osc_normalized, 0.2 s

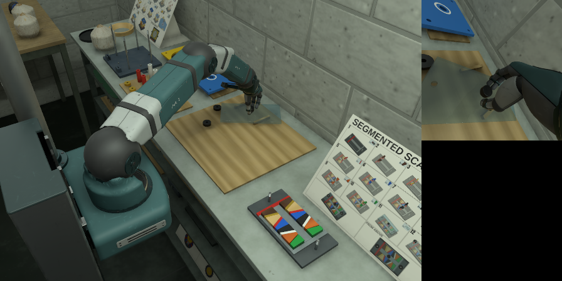R 706 369 56, 0 0 -100, 88 48 0, 35, tips 15 22 124, 24 72 125, 7 72 126. Base. Camera -55 -600 939, 38 65 -65, 86 -52 -2

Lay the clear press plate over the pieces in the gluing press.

[-0.007, 0.011, 0.001, -0.023, -0.018, 0.047, 0.28, 0.000, 0.000, 0.000, 0.000, 0.000, 0.000, 0.000, 0.000, 0.000, 0.000, 0.000, 0.000]
